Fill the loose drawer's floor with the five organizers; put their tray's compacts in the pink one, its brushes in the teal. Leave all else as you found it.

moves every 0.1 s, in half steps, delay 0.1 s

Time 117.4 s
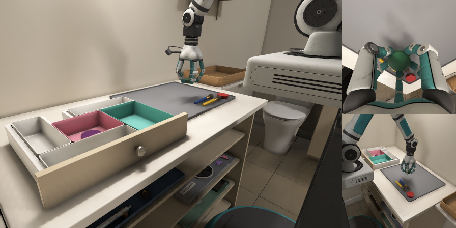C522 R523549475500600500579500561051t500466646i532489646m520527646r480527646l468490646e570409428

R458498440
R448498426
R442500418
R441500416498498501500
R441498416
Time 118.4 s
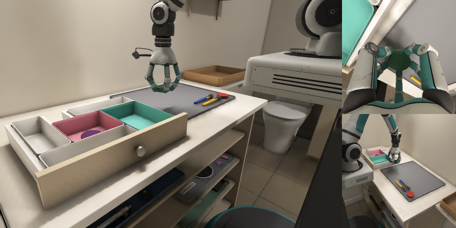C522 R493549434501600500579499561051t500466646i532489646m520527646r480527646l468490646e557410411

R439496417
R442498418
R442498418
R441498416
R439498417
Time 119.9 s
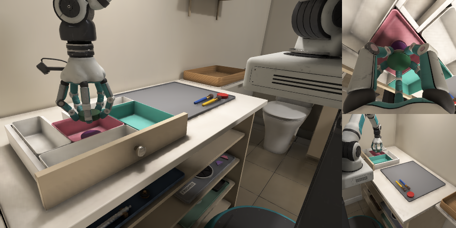C522 R448553374501600500579499561051t500466646i532490646m519527646r480527646l468489646e532432385

Ri485503495r509488494l515505494
hold
hold
hold
R503496503
hold
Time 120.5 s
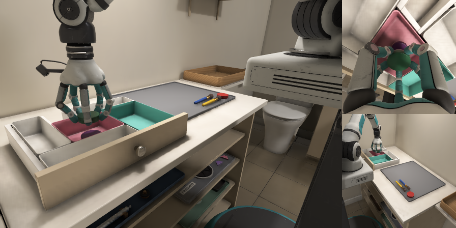C522 R448554373500600500579500561051t500466646i532489646m520527646r480527646l468489646e531432385

hold
hold
R504510498501498502500
R506524498
R506538498
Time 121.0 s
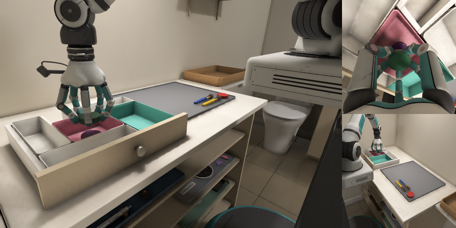C522 R448555373500600500578500562051t500466646i532489646m520527646r480527646l468489646e531432385

R504544500
R503536501
R503522501
R502508499
hold
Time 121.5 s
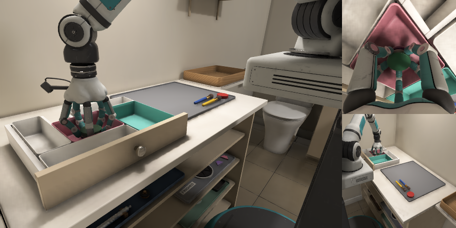C522 R449565373500600500578500562051t500466646i532489646m520527646r480527646l468489646e528437385

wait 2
R503498501t500505498i492502497m496494498r504494497l508502497
Rt500499500i499500500m500499500r500499500l501500500
Ri501500500m500501500r500501500l499500500
Rm500501500r500501500
Rt500499500i501500500m500501500r500501500l499500500
Rm501501500r499501500
Rl499500500
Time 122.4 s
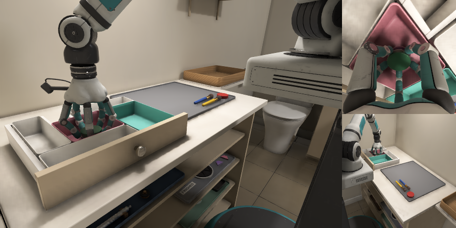C522 R449565373500600500578500562056t500464646i534489646m521529646r479529646l466489646e528438385

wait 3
R503484501
R503468501
R504444500i501499500
R509428505t500498500i503499500m501501500r499501500l498499500
R531436528t500496500i504499500m502503500r498503500l497499500
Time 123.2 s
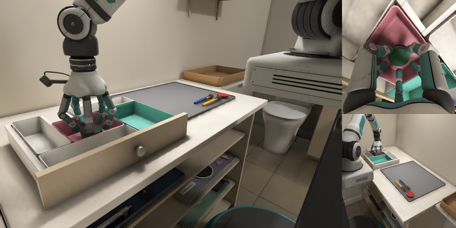C522 R449558373500600500578500562057t500464646i534488647m521529646r479530646l465489646e530434385

R556458552l497499500
R572480568
R576492574
R578498578i501500500
R577498576
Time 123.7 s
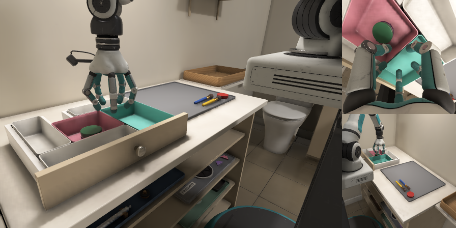C522 R463549387499600500578501562064t500460646i538487647m523532646r477532646l462488647e542420392

R579498575
R579498575
R579498575
R579498575
R579498575
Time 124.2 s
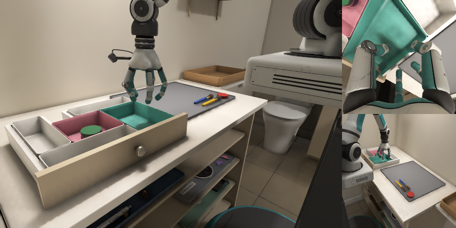C522 R484549409499600499578501562064t500460646i538487647m523532646r477533646l462488647e554411401

R579498575501502497500
R577498576
R579498575502500499500
R579498575
R579498575
